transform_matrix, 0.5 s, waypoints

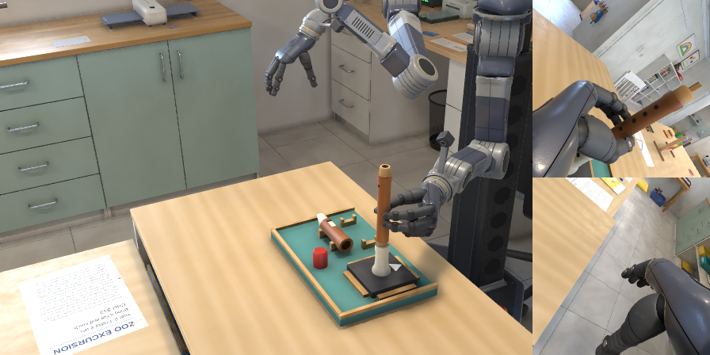R 487 -77 1012, 0 0 -100, 100 0 0, 96, tips 15 -12 123, 21 106 124, 4 106 125, -13 107 122, -28 104 102. L 564 514 961, 100 -9 -2, -9 -100 2, 19, tips 15 -29 124, 24 -62 125, 6 -63 125, -10 -43 56, -22 -42 51. Base. Camera 1114 1376 1585, -30 -83 -47, -93 37 -5
right matrix: 0.000 1.000 -0.002 0.487 1.000 0.000 -0.002 -0.077 -0.002 -0.002 -1.000 1.012; gripper: 0.096; thumb: 0.015 -0.012 0.123; index: 0.021 0.106 0.124; middle: 0.004 0.106 0.125; ring: -0.013 0.107 0.122; little: -0.028 0.104 0.102
left matrix: 0.018 -0.088 0.996 0.564 0.016 -0.996 -0.088 0.514 1.000 0.017 -0.017 0.961; gripper: 0.019; thumb: 0.015 -0.029 0.124; index: 0.024 -0.062 0.125; middle: 0.006 -0.063 0.125; ring: -0.010 -0.043 0.056; little: -0.022 -0.042 0.051
base: 0.000 0.000 0.000

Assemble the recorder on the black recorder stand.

right matrix: 0.000 1.000 -0.002 0.487 1.000 0.000 -0.001 -0.077 -0.001 -0.002 -1.000 1.012
left matrix: 0.021 -0.088 0.996 0.564 0.018 -0.996 -0.088 0.515 1.000 0.020 -0.020 0.957; gripper: 0.004; thumb: 0.017 -0.049 0.118; index: 0.022 -0.051 0.122; middle: 0.006 -0.054 0.122; ring: -0.010 -0.043 0.057
